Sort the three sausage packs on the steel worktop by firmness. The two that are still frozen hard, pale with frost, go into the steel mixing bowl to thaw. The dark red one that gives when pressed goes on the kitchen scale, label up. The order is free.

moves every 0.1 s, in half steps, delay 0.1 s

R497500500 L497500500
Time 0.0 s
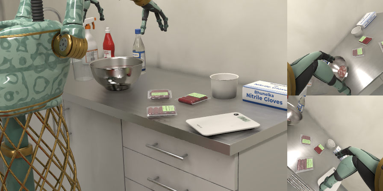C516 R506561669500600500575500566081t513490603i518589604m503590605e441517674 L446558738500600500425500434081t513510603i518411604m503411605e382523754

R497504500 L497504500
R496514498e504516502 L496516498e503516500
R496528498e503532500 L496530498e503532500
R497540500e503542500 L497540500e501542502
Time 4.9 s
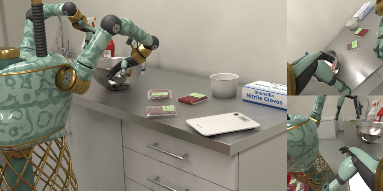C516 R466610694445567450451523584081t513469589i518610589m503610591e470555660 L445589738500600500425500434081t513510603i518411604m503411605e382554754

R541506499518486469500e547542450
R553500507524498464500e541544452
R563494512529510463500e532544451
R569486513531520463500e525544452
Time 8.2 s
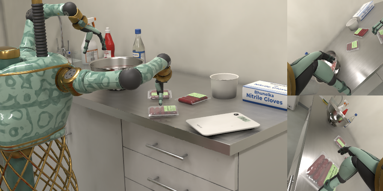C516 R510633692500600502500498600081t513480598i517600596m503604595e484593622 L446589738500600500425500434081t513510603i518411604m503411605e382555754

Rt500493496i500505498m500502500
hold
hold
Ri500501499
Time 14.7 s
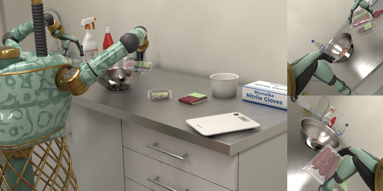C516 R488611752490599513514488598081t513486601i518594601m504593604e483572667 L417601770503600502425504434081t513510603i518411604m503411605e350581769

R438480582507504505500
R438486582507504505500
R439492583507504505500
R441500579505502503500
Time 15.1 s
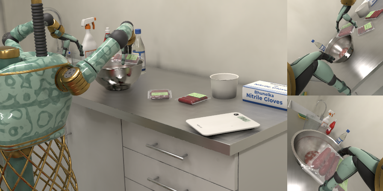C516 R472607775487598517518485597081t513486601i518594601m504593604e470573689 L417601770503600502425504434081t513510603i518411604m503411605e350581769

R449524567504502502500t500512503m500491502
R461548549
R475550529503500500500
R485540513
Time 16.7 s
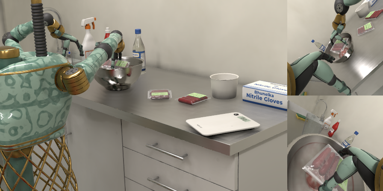C516 R462618789486597519518484597081t513486601i518594601m504592605e456586704 L417601770503600502425504434081t513510603i518411604m503411605e350580769

hold
R499520490 L500500497
R501540489
R501552489
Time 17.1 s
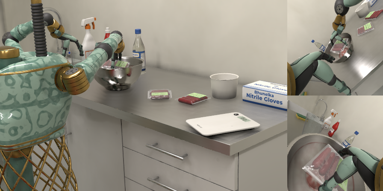C516 R462621789486597519518484597081t513486601i518594601m504592605e459587703 L417601769503600502425504434081t513510603i518411604m503411605e350580769

R501556489
R499546490
R499532490t500509502i499493502m500493501
R498516491t500503501i500498501m500498501
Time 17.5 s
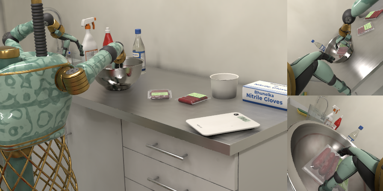C516 R463632789486597519518483597081t513486601i518594601m504592605e461589702 L417601769503600502425504434081t513510603i518411604m503411605e350580769

Rt500499500i500501500m500501500
Rt500497499i500502499m500502499
Rt499496498i500503498m500503498
Rt499496497i500504497m500504497
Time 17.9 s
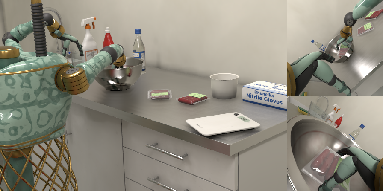C516 R463633789486597519518484597081t513484601i518595601m504594604e461590702 L417601769503600502425504434081t513510603i518411604m503411605e350580769

R498500491t501490493i500509494m500511492
Rt501489492i500506496m500509493
Rt498489491m500506495
Rt497493493
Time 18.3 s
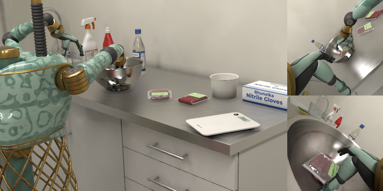C516 R463633789486597519518484597081t514475595i518603595m504604597e461590702 L417601769503600502425504434081t513510603i518411604m503411605e350580769

Rt497496495
hold
Rt499499499m500499500
hold
Rt500501500
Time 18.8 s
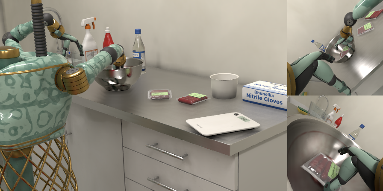C516 R463633789486597519518484597081t511472591i518603595m504604596e461590702 L417601769503600502425504434081t513510603i518411604m503411605e350580769

R498496491t500496497i500507495m500507495
R498478491t501493494m500507495
R499456490500502500500t501496497
R505432488499506498500t501499500i500502498
R513414481499508498500
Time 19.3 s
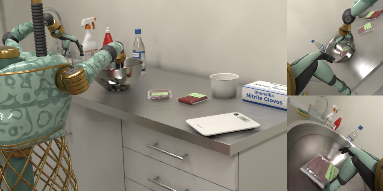C516 R463626788486597519520484597081t512469588i518610591m504611591e460585702 L417601769503600502425504434081t513510603i518411604m503411605e350580769

R531420466497510497500
R552438453496514495500e523468472
R568470442496518495500
R579502433493520495500
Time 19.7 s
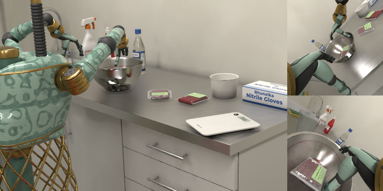C516 R472611782491598518528486595081t513468589i518610590m504611591e465576695 L417601769503600502425504434081t513510603i518411604m503411605e350580769

R582518433493520495500
R579522435493520495500
R579520435490522495500
R579518435490522495500
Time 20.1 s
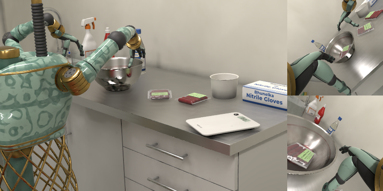C516 R489614769495599515540488591081t513468589i518610590m504611591e472572687 L417601769503600502425504434081t513510603i518411604m503411605e350580769

R579516435493520495500e529506470
R582514436493520495500
R583516434492520497500
R583516434492520497500
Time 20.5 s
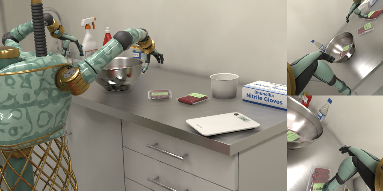C516 R507617756500600509554492584081t513468589i518610590m504611591e478572679 L417601769503600502425504434081t513510603i518411604m503411605e350580769

R582514436490520498500
R580512437490520498500
R580514437492520497500
R580518437492520497500
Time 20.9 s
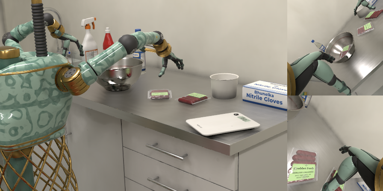C516 R528621740503600501568497574081t513468589i518610590m504611591e483576674 L417601769503600502425504434081t513510603i518411604m503411605e350581769

R573534443495514497500
R559550452496508498500
R535554470
R512550487
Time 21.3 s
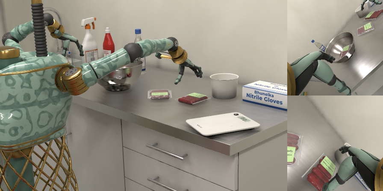C516 R543629729503600497574499567081t513468589i518610590m504611591e486586675 L417601769503600502425504434081t513510603i518411604m503411605e350581769

R500530494
hold
hold
hold
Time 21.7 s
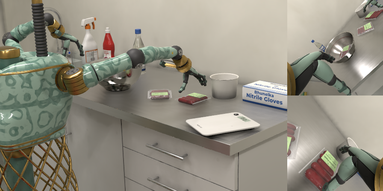C516 R545635729504600497574499567081t513468589i518610590m504611591e487587675 L417601769503600502425504434081t513510603i518411604m503411605e349581769

hold
hold
R495502494
R495502491
hold
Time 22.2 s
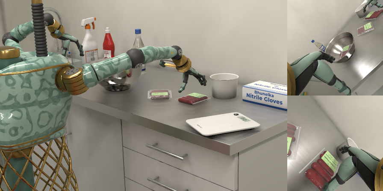C516 R545635729504600497574499567081t513468589i518610590m504611591e487587674 L417601769503600502425504434081t513510603i518411604m503411605e350581769

hold
hold
R497516500
R498534504
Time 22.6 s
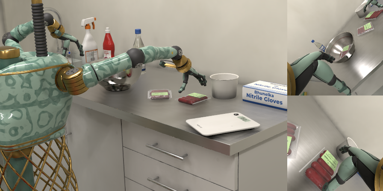C516 R545635729504600497574499567081t513468589i518610590m504611591e487588675 L417601769503600502425504434081t513510603i518411604m503411605e350581769

R498542504502498499500
R497544503
R496538498
R496526495
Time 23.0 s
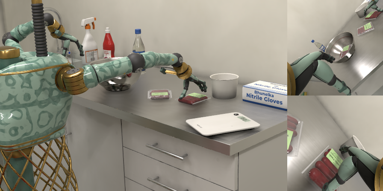C516 R545644730504600497573499568081t513468589i518610590m504611591e487594677 L417601769503600502425504434081t513510603i518411604m503411605e350581769

R495512494
hold
Rt500501500
R496504495
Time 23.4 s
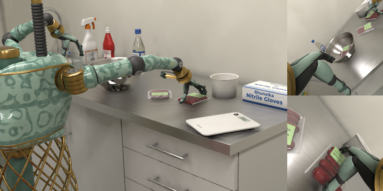C516 R545647730505600497573499568081t513468589i518610590m504611591e487595677 L417601769503600502425504434081t513510603i518411604m503411605e350581769

Rt500503503i500496503m500496503
Rt500502502i500497502m500498501
Rt500507506i499493504m500496502
Rt500502502i500498501m500499500
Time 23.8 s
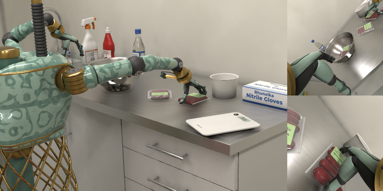C516 R545647730504600497573499568081t512470590i518608592m504609593e487595677 L417601769503600502425504434081t513510603i518411604m503411605e350581769

Rt500507505i500495503m500497502
Rt500513508i500491505m500494503
Rt501517509i499488506m500493503
Rt501517508i499489505m500493502
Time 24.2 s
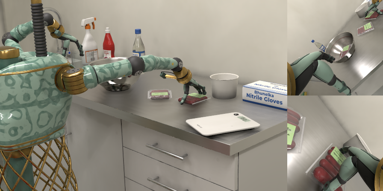C516 R545647730504600497573499568081t512477596i518600596m504603595e487595677 L417601769503600502425504434081t513510603i518411604m503411605e350581769

Rt501516507i500490504m500495502
R499502496m500496502
R500500497t500513505i500492503
R500498497t500513505i500491504m500496503
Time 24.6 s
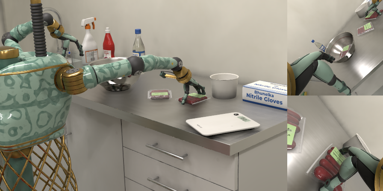C516 R545646730504600497573499568081t513484599i518596598m504599597e487595678 L417601769503600502425504434081t513510603i518411604m503411605e350580769

Rt500515505i500490504m500494503
R497496497t501516504i500490504m500494503
R496496495t501517504i500489504m500493503
R498496494t501517504
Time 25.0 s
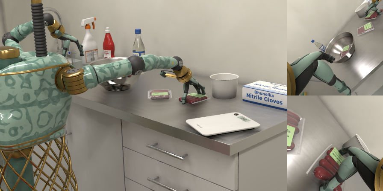C516 R545646730504600497573499568081t513488601i518592600m504597599e487594678 L417601769503600502425504434081t513510603i518411604m503411605e350581769

R498496494t500517504i500490504m500493503
Rt500517503i500489503m500493502
Rt500517503i500489504m500493503
Rt500517502i500488503m499492502
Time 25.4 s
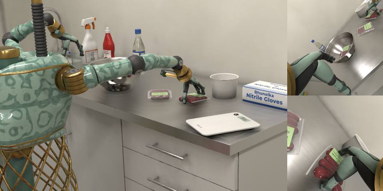C516 R545645730504600497573499568081t513492603i518589602m504594601e487594677 L417601769503600502425504434081t513510603i518411604m503411605e350581769

Rt500517502i500489503m499492502
Rt500520503i500485505m499488504
Rt500521503i500485505
hold
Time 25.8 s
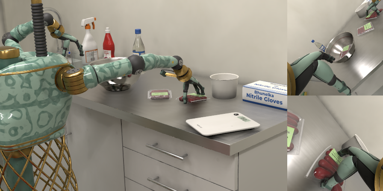C516 R545645730504600497573498568080t513495604i517586605m504590604e487594677 L417601769503600502425504434081t513510603i518411604m503411605e350581769

R496502495t501520503i500485503m500490502
hold
hold
Ri500486502m500490500
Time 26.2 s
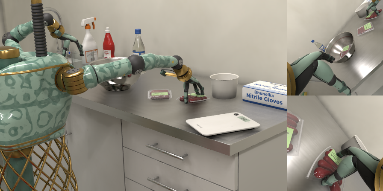C516 R545644731505600498573498568073t513498606i517583606m504586606e487594677 L417601769503600502425504434081t513510603i518411604m503411605e350581769

Rt500516502i500487502
Ri500488501m499491500
Rt500512502i501491501m499494500
Rt500510502i501493501
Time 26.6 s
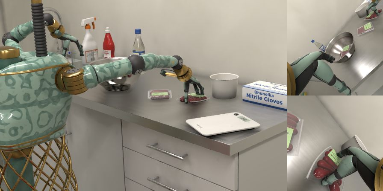C516 R545644731505600498573498568072t513498606i517581606m504585606e487594677 L417601769503600502425504434081t513510603i518411604m503411605e350581769

Rt500509501i501494501m500495500
Rt500509501i501494501
Rt500508501i500494501m500495500
Ri500494501
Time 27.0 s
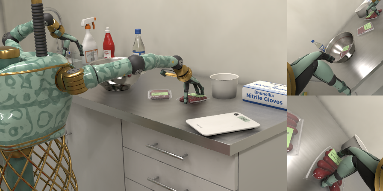C516 R545644730505600498573498568076t513495605i517583606m504586605e487594677 L417601769503600502425504434081t513510603i518411604m503411605e350581769

Rt500506501i500496500m499495500
Rt500505501i501497500m499496500
Rt500504501
Rt500504501
R493498495t500504501i500498501
